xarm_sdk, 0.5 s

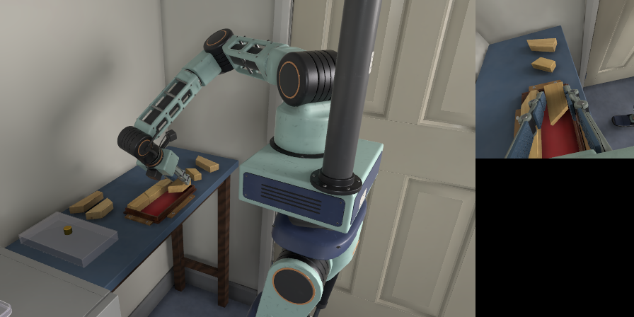R 465 -99 64, 10 -70 -71, -99 -14 0, 38. Base. Camera -212 723 625, 44 -79 -42, -87 -50 2
arm.set_servo_cartesian([465.2, -98.8, 63.7, 179.6, -45.0, -81.5])
arm.set_gripper_position(237)
base.move(0.0, 0.0, 0.0)

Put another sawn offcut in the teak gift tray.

arm.set_servo_cartesian([464.9, -100.0, 52.4, 178.9, -45.0, -81.0])
arm.set_gripper_position(170)
